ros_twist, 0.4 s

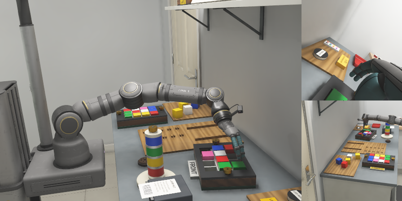R 633 -224 1011, 18 -23 -96, -17 -96 20, 62, tips 12 2 105, 18 76 105, 3 77 105. Base. Camera 227 -1127 1493, 13 95 -28, 99 -15 -7

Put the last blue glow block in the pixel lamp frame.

twist: {linear: {x: 0.000, y: -0.003, z: -0.001}, angular: {x: 0.00, y: 0.00, z: 0.00}}
gripper: {position: 0.062}
thumb: {thumb_x: 0.000, thumb_y: 0.000, thumb_z: 0.000}
index: {index_x: 0.000, index_y: 0.000, index_z: 0.000}
middle: {middle_x: 0.000, middle_y: 0.000, middle_z: 0.000}
cmd_vel: {linear: {x: 0.000, y: 0.054}, angular: {z: 0.000}}
